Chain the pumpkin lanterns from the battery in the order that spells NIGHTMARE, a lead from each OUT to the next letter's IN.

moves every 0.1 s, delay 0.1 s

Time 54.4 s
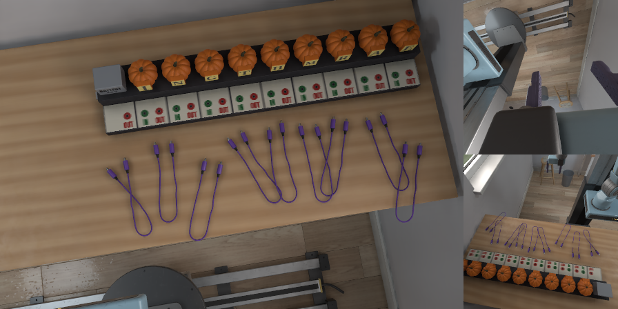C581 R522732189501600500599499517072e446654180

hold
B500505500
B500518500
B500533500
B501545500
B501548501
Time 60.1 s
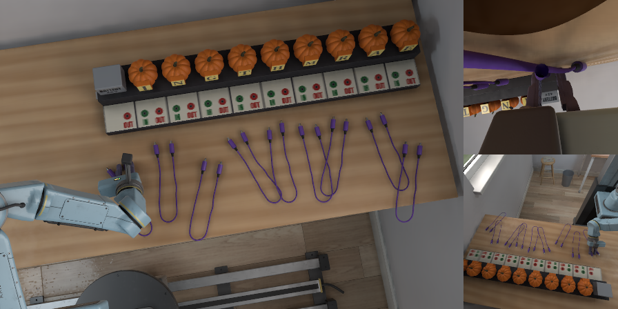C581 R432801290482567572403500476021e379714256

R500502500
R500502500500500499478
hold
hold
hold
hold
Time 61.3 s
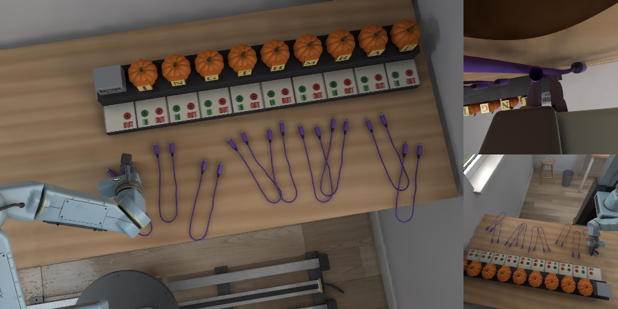C581 R432801290482567572403500476011e379714256

R500476500
R500472500500498498500
R500471500501494495500
R499471501502488489500e494480488
R499473503503482483500
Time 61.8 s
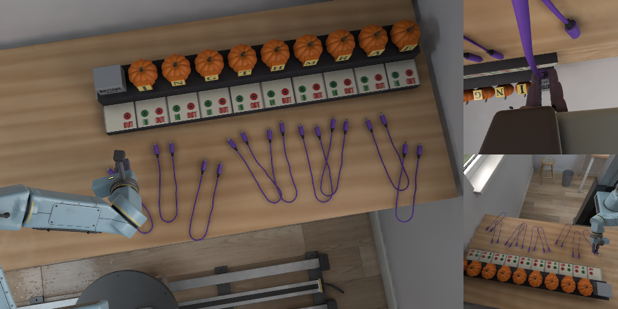C581 R432787290482568571405506470011e378703250

R498480505505476476500
R498487505507470471500
R498493505507465467500
R499497505507463464500e496501499
R499499504508462463500e494503500
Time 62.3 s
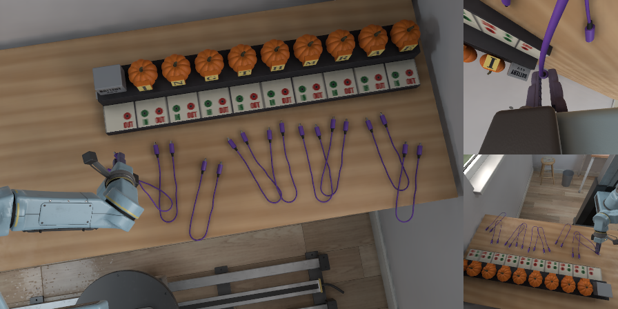C581 R431779292480570568449552432011e375697246

R499500504508463464500
R500501503508462463500
R501501503508462463500
R502501503508462463500
R502501503507464464500e494504501
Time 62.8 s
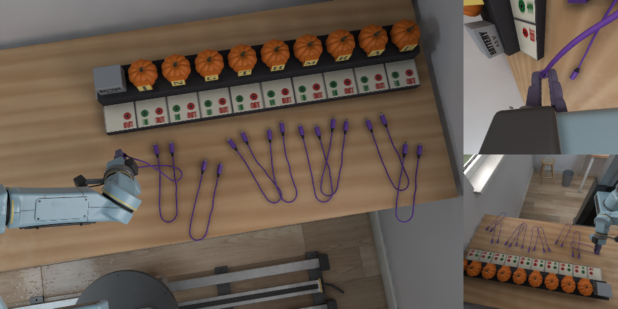C581 R431779294482574565543566438011e373697246

R503501503507464465500
R503502504507465466500
R503503509507467468500e494510504
R500505517506470471500
R498506524505476477500
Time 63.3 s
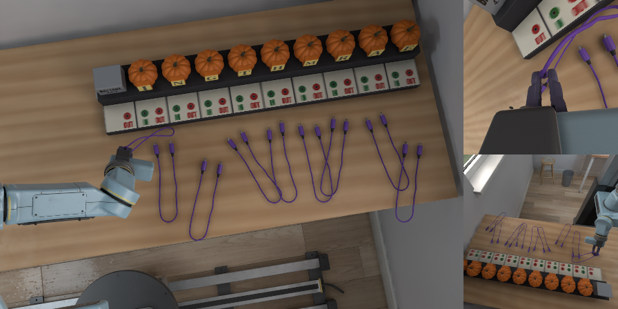C581 R432780298487575565597523493011e371700247

R498506528504484484500
R496508531503490490500
R495508532502495495500
R496507530
R496506528e497518508
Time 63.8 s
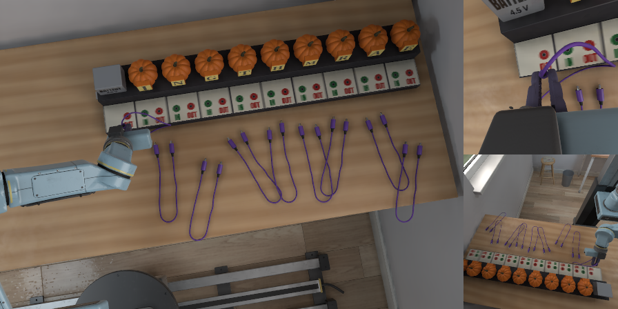C581 R430784314489574566599500517011e368709251

R496504520
R497502512
hold
R500501501
R500500500
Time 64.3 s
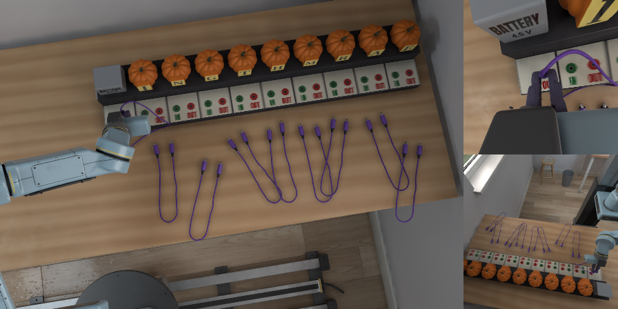C581 R429785321489574566599500516011e368715254

hold
hold
hold
R500501501
R501502501
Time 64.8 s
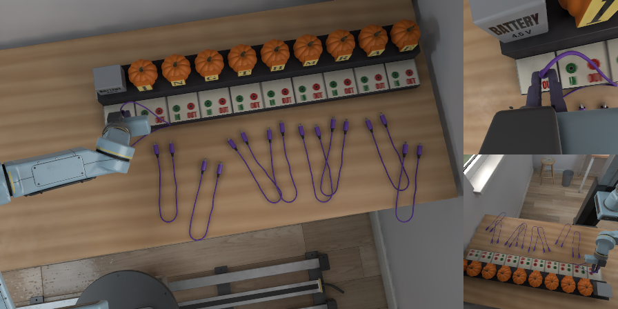C581 R429785322489574566599500516011e368715254

R501505501
R500507502
R500509502
R500510501
R501510500
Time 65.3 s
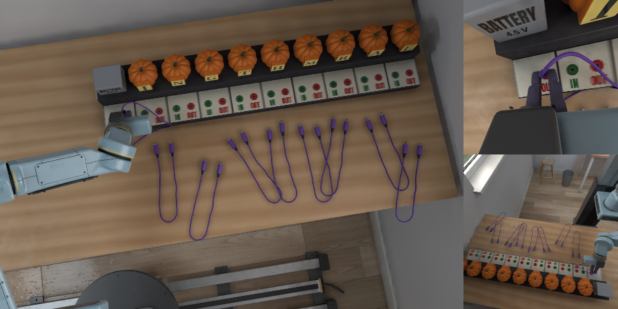C581 R429789322489574566599500516011e368717255

R500510500
R501510500
R501511500
R501511500
hold
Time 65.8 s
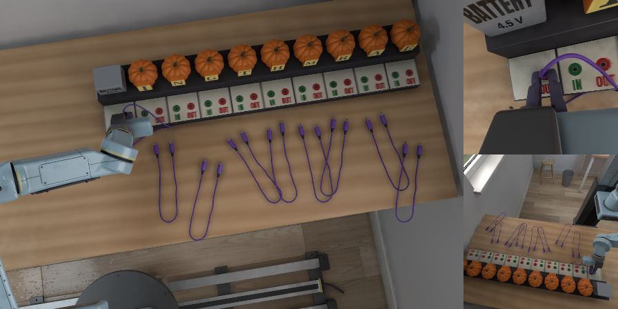C581 R429792322489573567599500516011e369720256

R501505500
R501502500
hold
hold
hold
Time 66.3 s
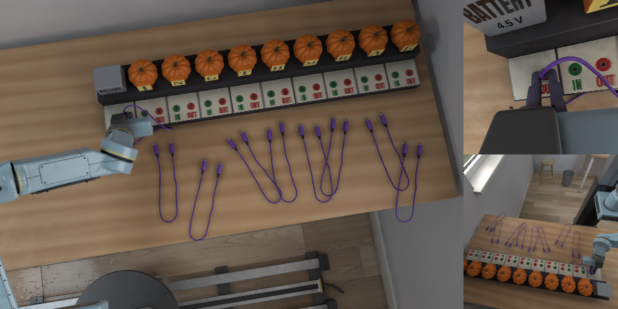C581 R429792322489574567599500516011e369720256

hold
R501502500499500500514
R500501500499500500511
R501500500500500500500
R500499500
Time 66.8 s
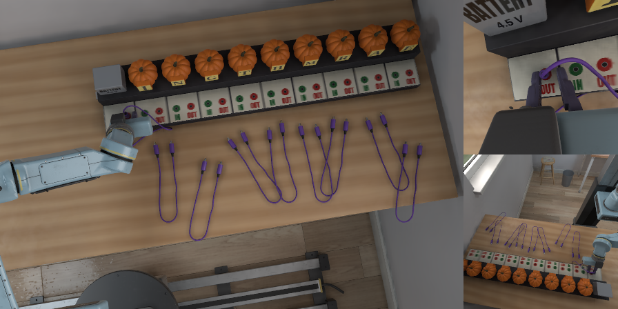C581 R429793322489574566599500517022e369720256

R499499499
R499497498
R499494496
R501488491
R502482486499501500500e497485493
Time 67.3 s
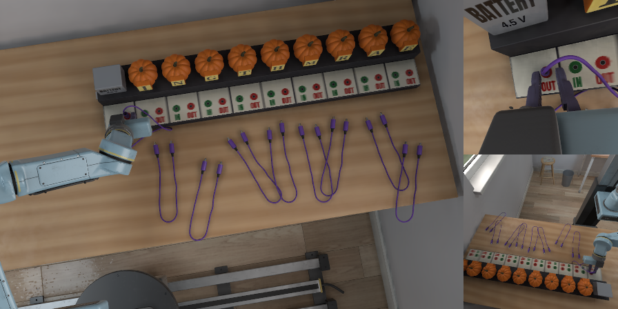C581 R429791321489574566599500517022e368718255

R502478483493504503500e497480490
R500477483487507505500e497481490
R498479484479511508500e495488493
R495483485473514510500e498493496
R493486486470516511508e505496500
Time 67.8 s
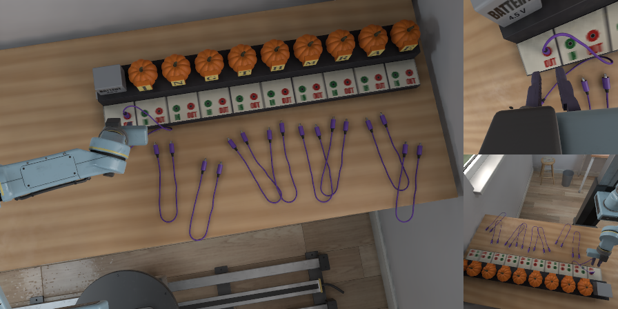C581 R428780312489586549599512502022e366710251

R492489488468518512500e513502505
R489493491465519513516e521508510
R488497493464519513500e529512513
R489498494465519513500e536513514
R489501495465519514509e544516515
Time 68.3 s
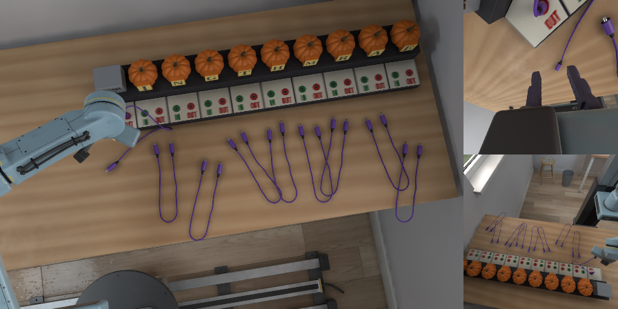C581 R423775307475597497588521458038e374711254

R489506496465519514500
R490510496466519513511
R492513498471516511500
R495514499479512509506e543516504
R497512499487507506500e531510501
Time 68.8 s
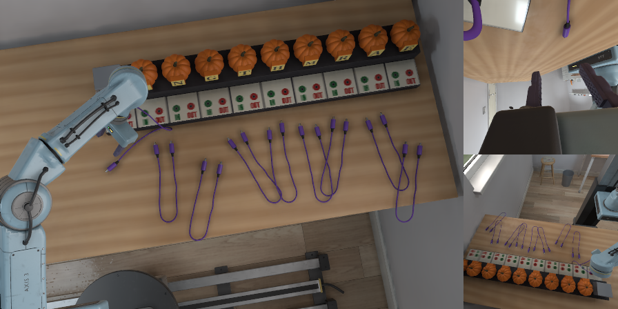C581 R418780305448575458565503424057e397721260

R500507500e514505500
R499504500
hold
hold
hold
R501503493500500500485
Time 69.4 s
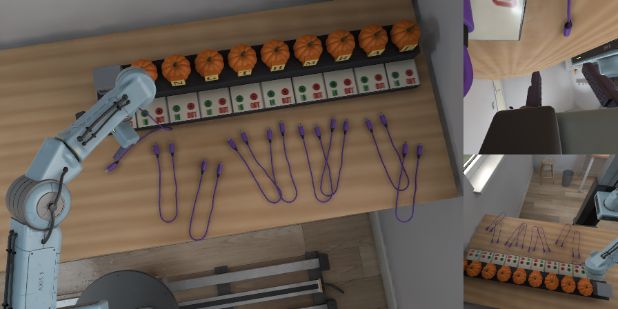C581 R417783304444570455562500422059e405724261

R501506485500498500471e496488497
R500511476500497501500
R502516471500496500477
R501521473500496500500
R501522480500497500500
